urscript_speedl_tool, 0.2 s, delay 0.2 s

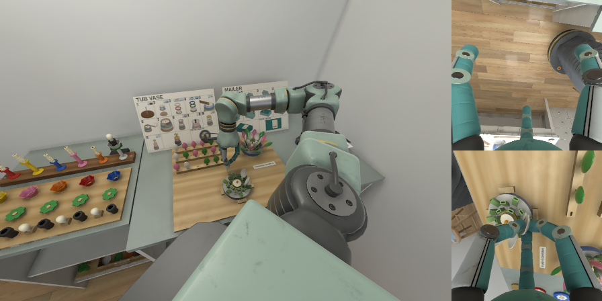R 9 486 426, 0 98 -20, 34 19 92, 3, tips 0 -11 147, 7 5 145, -7 4 145. L -620 272 -7, 0 100 0, 63 0 78, 142, tips 0 82 147, 71 -41 147, -71 -41 147. Base. Head -51 45. Camera 612, 0 70 71, 100 0 0

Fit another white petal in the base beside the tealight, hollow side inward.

speedl(in_tool([-0.034, -0.011, 0.026, 0.08, -0.01, -0.56]), a=5) # right
rq_move(255) # right
set_thumb([0.000, 0.005, -0.003]) # right
set_index([0.000, 0.000, 0.000]) # right
set_middle([0.000, 0.000, 0.000]) # right
speedl(in_tool([0.000, 0.000, 0.000, 0.00, 0.00, 0.00]), a=5) # left
rq_move(0) # left
set_thumb([0.000, 0.000, 0.000]) # left
set_index([0.000, 0.000, 0.000]) # left
set_middle([0.000, 0.000, 0.000]) # left
set_base([0.000, 0.000, 0.00])
set_head([0.00, 0.00])
